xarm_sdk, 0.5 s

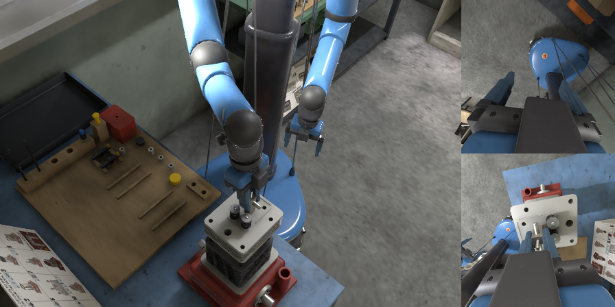R 602 173 1125, 6 13 -99, 93 -37 1, 22. L 161 217 844, 0 0 -100, 0 -100 0, 94. Base. Camera 1185 330 2040, -59 -21 -78, -36 93 2
right.set_servo_cartesian([601.9, 173.2, 1125.3, 179.5, -8.5, 68.4])
right.set_gripper_position(198)
left.set_servo_cartesian([161.4, 216.9, 843.8, 179.8, 0.0, -0.1])
left.set_gripper_position(850)
base.move(0.0, 0.0, 0.0)

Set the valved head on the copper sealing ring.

right.set_servo_cartesian([600.2, 172.9, 1093.1, 178.9, -8.6, 68.5])
right.set_gripper_position(0)
left.set_servo_cartesian([160.4, 216.4, 844.3, 179.9, -0.2, -0.1])
base.move(0.0, 0.1, 0.0)
